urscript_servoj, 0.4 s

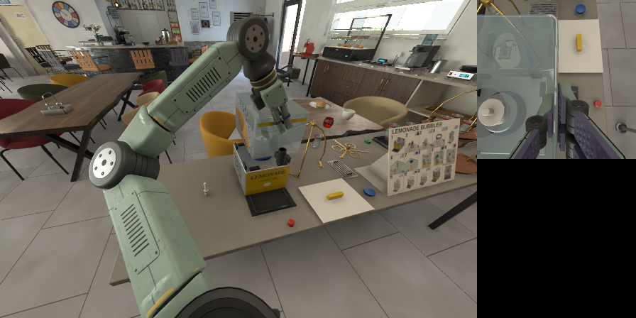R joints -35 103 52 98 65 93 10, 657 -222 358, 9 -51 -86, -99 -10 -4, 3. Torso joints 598. Base. Camera 241 -14 580, 77 -13 -62, -16 -99 0
servoj([-0.6098, 1.7946, 0.9137, 1.7182, 1.1417, 1.6195, 0.1685])
rq_move(249)
set_torso([0.598])
set_base([0.000, 0.000, 0.0000])

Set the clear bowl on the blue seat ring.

servoj([-0.6525, 1.7158, 0.9666, 1.8337, 1.1996, 1.5535, 0.1518])
rq_move(255)
set_base([0.000, 0.000, 0.0004])
